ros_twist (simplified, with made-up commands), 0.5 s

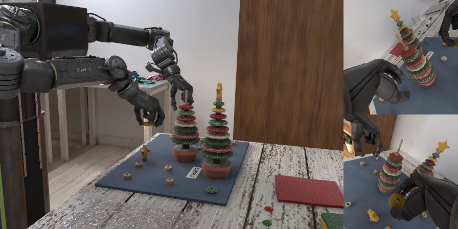R 461 -96 148, -8 32 -94, 97 25 0, 34, tips 12 16 104, 20 62 106, 5 63 105, -8 33 49, -18 34 44. L 508 73 164, -1 -12 -99, -94 34 -4, 25, tips 13 -20 105, 20 -58 106, 6 -58 105, -8 -34 55, -18 -33 50. Base. Camera 843 -1085 409, -29 93 -22, 95 30 1

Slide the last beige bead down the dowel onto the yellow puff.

right_twist: {linear: {x: 0.089, y: 0.089, z: 0.178}, angular: {x: -0.01, y: 0.01, z: 0.16}}
right_gripper: {position: 0.019}
right_thumb: {thumb_x: 0.000, thumb_y: 0.000, thumb_z: 0.000}
right_index: {index_x: 0.000, index_y: 0.000, index_z: 0.000}
right_middle: {middle_x: 0.000, middle_y: 0.000, middle_z: 0.000}
right_ring: {ring_x: -0.002, ring_y: 0.002, ring_z: -0.001}
right_little: {little_x: 0.000, little_y: 0.002, little_z: -0.001}
left_twist: {linear: {x: -0.144, y: -0.034, z: -0.145}, angular: {x: 0.00, y: 0.00, z: 0.00}}
left_gripper: {position: 0.026}
left_thumb: {thumb_x: 0.000, thumb_y: 0.000, thumb_z: 0.000}
left_index: {index_x: 0.000, index_y: 0.000, index_z: 0.000}
left_middle: {middle_x: 0.000, middle_y: 0.000, middle_z: 0.000}
left_ring: {ring_x: 0.000, ring_y: 0.000, ring_z: 0.000}
left_little: {little_x: 0.000, little_y: 0.000, little_z: 0.000}
cmd_vel: {linear: {x: 0.000, y: 0.000}, angular: {z: 0.000}}
